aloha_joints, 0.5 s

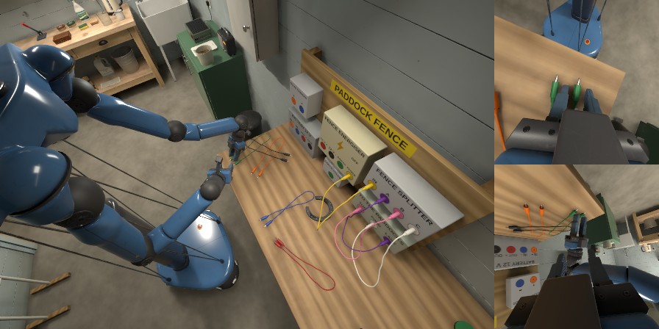R joints -14 -13 120 40 -68 132, 434 5 184, 41 71 -57, -86 50 0, 42. L joints -3 30 48 7 -103 -164, 501 166 18, -43 -10 -90, -22 98 0, 32. Torso joints 803. Base. Camera 410 -593 1024, 11 55 -83, 90 -41 -15
[-0.054, 0.525, 0.835, 0.125, -1.796, -2.865, 0.34, -0.237, -0.230, 2.096, 0.692, -1.182, 2.296, 0.45, 0.803, 0.000, 0.000, 0.000]

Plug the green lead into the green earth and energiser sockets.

[-0.054, 0.522, 0.844, 0.124, -1.800, -2.863, 0.01, -0.237, -0.231, 2.097, 0.693, -1.181, 2.295, 0.45, 0.803, 0.000, 0.000, 0.000]
